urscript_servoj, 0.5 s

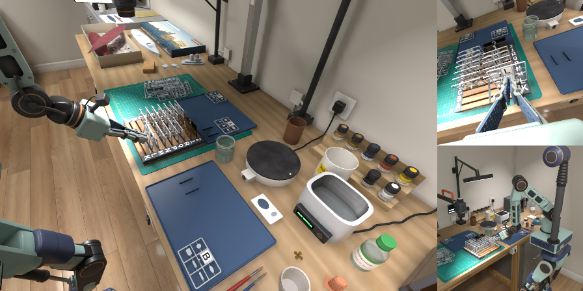R joints -61 43 -10 143 44 -45 15, 404 212 872, 73 1 -69, -2 -100 -3, 3. Torso joints 400. Base. Camera 322 -351 1338, 42 60 -68, 85 -52 6
servoj([-1.0671, 0.7558, -0.1797, 2.4920, 0.7658, -0.7852, 0.2641])
rq_move(250)
set_torso([0.400])
set_base([0.000, 0.000, 0.0000])

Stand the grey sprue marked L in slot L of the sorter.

servoj([-1.2422, 1.0250, -0.1388, 2.3879, 0.9906, -1.1149, 0.3391])
rq_move(255)
